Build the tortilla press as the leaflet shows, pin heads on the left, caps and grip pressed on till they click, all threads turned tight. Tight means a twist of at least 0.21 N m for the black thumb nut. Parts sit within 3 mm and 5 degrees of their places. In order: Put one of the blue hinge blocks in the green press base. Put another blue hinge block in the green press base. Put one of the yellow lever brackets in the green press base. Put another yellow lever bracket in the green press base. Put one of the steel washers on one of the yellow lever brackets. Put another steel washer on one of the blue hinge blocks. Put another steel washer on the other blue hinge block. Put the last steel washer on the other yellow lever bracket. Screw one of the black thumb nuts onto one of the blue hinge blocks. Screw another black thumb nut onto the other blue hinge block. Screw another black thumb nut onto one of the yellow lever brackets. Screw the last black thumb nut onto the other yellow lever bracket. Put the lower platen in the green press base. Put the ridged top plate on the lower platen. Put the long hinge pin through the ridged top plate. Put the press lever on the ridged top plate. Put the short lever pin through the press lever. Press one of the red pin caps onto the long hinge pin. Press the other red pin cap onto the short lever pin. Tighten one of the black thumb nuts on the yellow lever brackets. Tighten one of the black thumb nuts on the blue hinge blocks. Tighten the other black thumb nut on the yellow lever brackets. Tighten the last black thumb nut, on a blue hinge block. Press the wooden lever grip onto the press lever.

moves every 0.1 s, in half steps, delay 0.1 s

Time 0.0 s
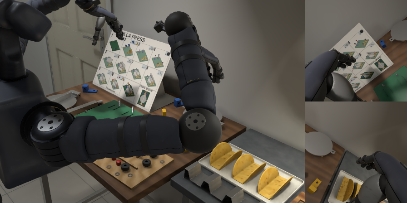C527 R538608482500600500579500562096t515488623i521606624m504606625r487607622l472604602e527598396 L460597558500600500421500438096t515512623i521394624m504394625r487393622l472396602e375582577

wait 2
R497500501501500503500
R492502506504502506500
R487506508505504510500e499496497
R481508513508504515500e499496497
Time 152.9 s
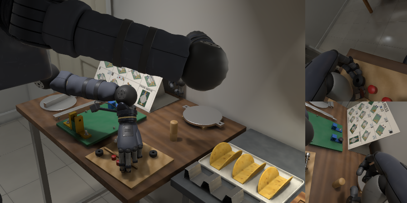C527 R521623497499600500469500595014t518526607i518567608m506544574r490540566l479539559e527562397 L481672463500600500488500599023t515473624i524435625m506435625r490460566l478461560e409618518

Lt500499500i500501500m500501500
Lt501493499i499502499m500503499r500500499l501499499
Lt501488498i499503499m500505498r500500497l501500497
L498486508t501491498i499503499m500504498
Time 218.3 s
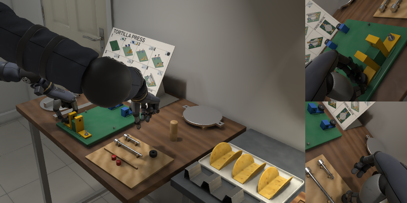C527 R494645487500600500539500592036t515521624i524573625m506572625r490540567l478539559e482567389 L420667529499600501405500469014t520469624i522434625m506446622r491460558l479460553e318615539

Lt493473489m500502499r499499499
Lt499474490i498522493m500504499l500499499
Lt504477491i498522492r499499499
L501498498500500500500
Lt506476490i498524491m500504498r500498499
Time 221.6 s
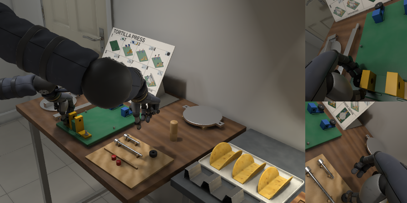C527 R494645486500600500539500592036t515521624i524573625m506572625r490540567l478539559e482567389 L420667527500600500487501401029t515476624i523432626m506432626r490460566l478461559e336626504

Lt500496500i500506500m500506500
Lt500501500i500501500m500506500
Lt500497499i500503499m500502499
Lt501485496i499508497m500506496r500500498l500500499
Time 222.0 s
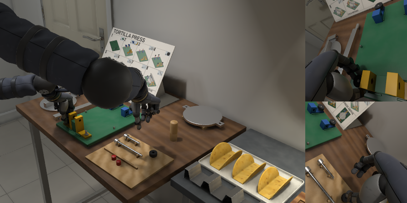C527 R494645486500600500539500592036t515521624i524573625m506572625r490540567l478539559e482567389 L420666527501600501486501401022t515474625i524436626m506438627r490460566l478461559e336626504

Lt502473491i498514495m499511494r500500497l501500497
Lt502478493i498512496m499510495
Lt502478493i498513496r500500497
L500498500499522502500m500510496r500500497l501500498
L499498502499552502500t502477493l500500498
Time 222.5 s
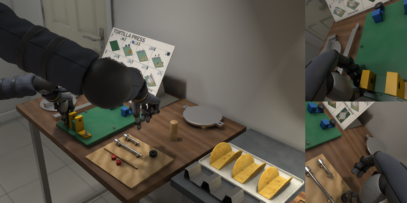C527 R494645486500600500539500592036t515521624i524573625m506572625r490540567l478539559e482567389 L420667527500600500486501401018t515471624i524437626m506439625r490460563l479460557e336626504

L499500502500578500500t502475491i497515495m500511495r500500497l500500498e441490578
L500500500500592500500t500472489i497517494m500511495l500500498
L500498500498596499500t497471488i497518493m500511495r500499497l500499498
L503498499498592499500t493471489i497519493l500499498e457458612
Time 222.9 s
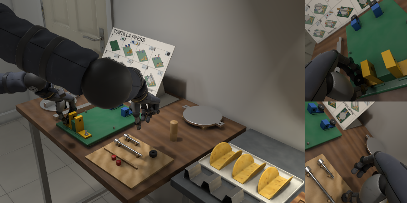C527 R494645486500600500539500592036t515521624i524573625m506572625r490540567l478539559e482567389 L420667528499600501440500420016t523470624i524436626m505442624r490460560l479460554e325624518

L505498497499580497500t488473489i497520492m500507496r500499498l500499498
L503498497498566499500t485473489i497521492
L502496494500542500500t482473489m501504497r499499499l500499499
L502496494500518500500
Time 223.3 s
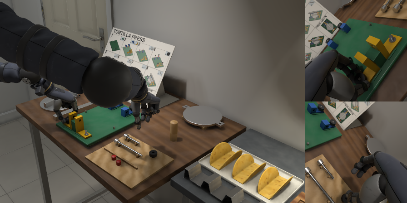C527 R494645486500600500539500592036t515521624i524573625m506572625r490540567l478539559e482567389 L420667528500600500406500467012t529468623i523435626m505445623r491459557l478459552e318615539

Lt480474489r499499499l500499499
Lt478474488r500499499
L501498498500500500500
hold
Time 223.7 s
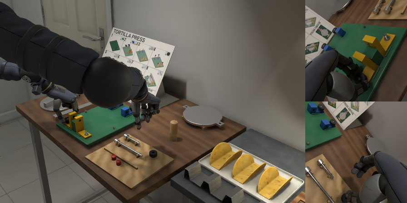C527 R494645486500600500539500592036t515521624i524573625m506572625r490540567l478539559e482567389 L420667529500600500404500473012t529467623i522435626m505445623r490458556l478458551e318614541

hold
hold
hold
L500500500500500500500
hold
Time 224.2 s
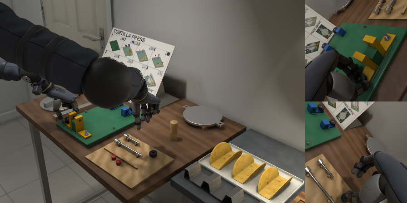C527 R494645486500600500539500592036t515521624i524573625m506572625r490540567l478539559e482567389 L420667529500600500404500473013t529467623i522435626m505445623r490457556l478458551e318614541

Li499522492m501504498r500499500
hold
R503502499500504500500 L501498498500500500500t490483494i499513496m500502499
R513508494500512500500 L501498496500496500500t497497500i498502500m500500499r500501500
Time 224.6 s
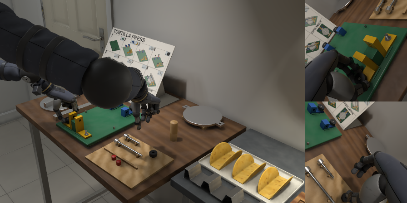C527 R494645486500600500539500592036t515521624i524573625m506572625r490540567l478539559e482567389 L420667529500600500404500471013t529468623i525435626m505445624r490457556l478458551e318614541

R519514487500520500500 L502496494500492500500t500501500i498499500m500499500
R524520485500526500500 L502496494500488500500t499503500i499497500m500497500
R525530483500530500500 L504498495500484500500t499504500i499497500m500496500
R524536485500534500500 L504498495500482500500t496506500i499495499m500490500r500500501l500501501
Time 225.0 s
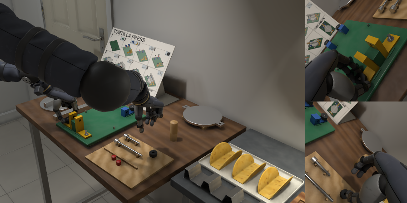C527 R498648484500600500551500586036t515521624i524573625m506572625r490540567l478539559e481569388 L420667529500600501406500465016t530469623i524432626m505444624r490458556l478458551e318616538

R520544485500532500500 L504498495500480500500t491507501i500497499m501486501r500501502
R516552489501530498500 L501500498500478500500t489504501i500499499m501487501r500502506l501502505
R513554492501524498500 L499490502500482500500t491502501i501501500m501494501r500501505l501501504
R508546496 L499464504500490500500t494500500m501500501l501501506
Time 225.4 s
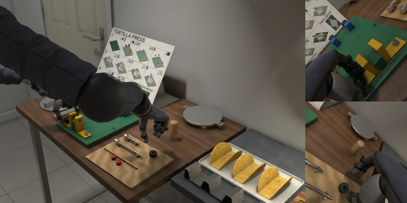C527 R502658481500600500570500572036t515521624i524573625m506572625r490540567l478539559e479576390 L421666528500600500413500451032t522476624i523429625m505430624r490459558l478459552e319619532

R503530499498504499500 L503440516500500500500r500500502l500501504
R500514500 L511432537500510500500t498500500r500500502l500501504
L516436560500518500500r500500502l500500502
L521448578500524500500t499500500r500500502
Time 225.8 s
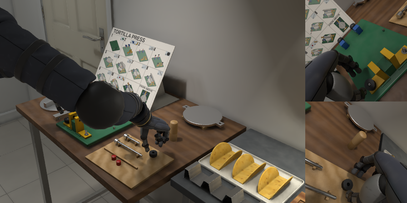C527 R503665480500600500574500567036t515521624i524573625m506572625r490540567l478539559e477580392 L421656531500600500413500450031t516476624i524430626m506430625r490459563l478461558e321618535

L523462585500526500500r500500502
L525472590500524500500
L523480583500522500500e514456561
L518488567500516500500
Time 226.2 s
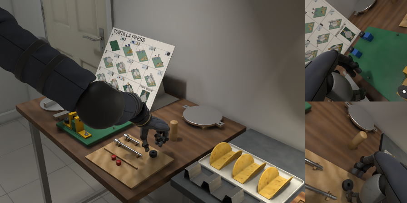C527 R503665481500600500574500567036t515521624i524573625m506572625r490540567l478539559e477580392 L426647549500600500406500467031t515476624i524430626m506430625r490459565l478461559e324609550

L512494546500508500500
L506498521
hold
hold
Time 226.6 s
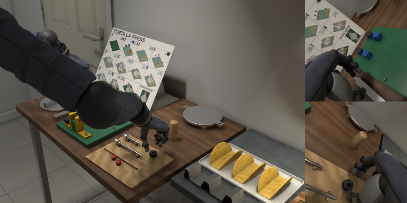C527 R503665481500600500574500567036t515521624i524573625m506572625r490540567l478539559e478580392 L429645560500600500403500474031t515476624i524430626m506430625r490459565l478461560e326604557

hold
hold
L501500498
hold
hold
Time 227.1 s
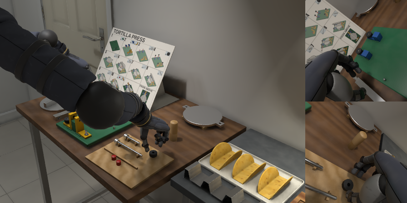C527 R503665481500600500574500567036t515521624i524573625m506572625r490540567l478539559e478580392 L429645559500600500403500474031t515476624i524430626m506430625r490459565l478461560e326604556

hold
R501514498502502501500
R501528498
R501534498e497512510
R502530501
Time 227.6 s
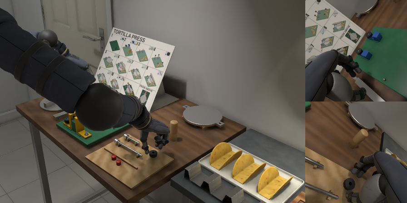C527 R503668480500600500574500567036t515521624i524573625m506572625r490540567l478539559e477582392 L429645559500600500403500474031t515476624i524430626m506430625r490459565l478461560e326604556

R500520500
hold
hold
hold
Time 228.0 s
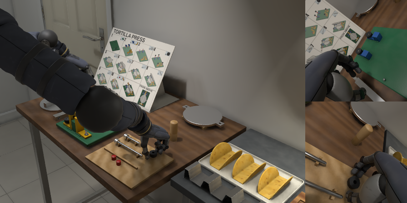C527 R504672480500600500574500567036t515521624i524573625m506572625r490540567l478539559e476584394 L429645559500600500403500474031t515476624i524430626m506430625r490459565l478461560e326604556

Rt500505500i500496500m500495500
hold
Rt500505500i500496500m500495500
Rt500504500i500496500m500495500
Rt500504500i500496500m500495500
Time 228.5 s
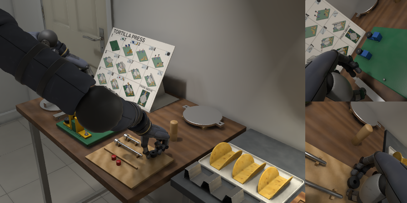C527 R503672480500600500574500567028t515526624i524569625m506568625r490540567l478539559e476584394 L429645559500600500403500474031t515476624i524430626m506430625r490459565l478461560e326604556

Rt500504500i500496500m500495500
Rt500499500i500496500m500499500
Rt500501500i500501500m500499499
Rt500506499i500499500m500497499r500500499
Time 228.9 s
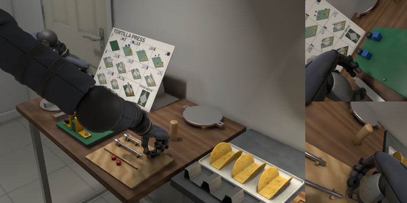C527 R503672480500600500574500567022t515527625i524565625m506564626r490540567l478539559e476584394 L429645559500600500403500474031t515476624i524430626m506430625r490459565l478461560e326604556

Rt501511497i499498499m500495498r500500497l500500498
Rt501513497i499495499m500494498l501500497
Rt501511497r500500497
R492488504i499493498m500493497r500500497l501501498
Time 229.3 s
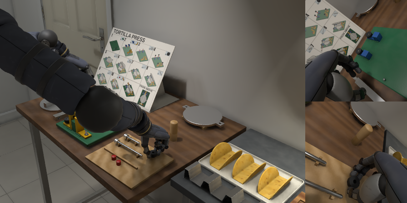C527 R503672480500600500574500567020t515529624i524566625m506564626r490540564l479539557e476584394 L429645559500600500403500474031t515476624i524430626m506430625r490459565l478461560e326604556

R480466508r500500497l501500498
R456454519501502498500r500500497l500500498
R424456532
R402466542500504500500t500511497i500495499m500494498r500500497l500500498e495518522
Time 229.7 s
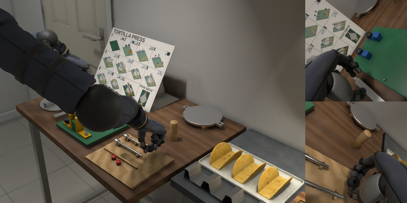C527 R499666482500600501575499566020t515529624i523565625m506563625r490540561l479540555e477583393 L429645559500600500403500474031t515476624i524430626m506430625r490459565l478461560e326604556

R395474544e493528534
R395480546500504500500e489536541
R395486544499504502500r499501498l500501498
R395488544499504502500
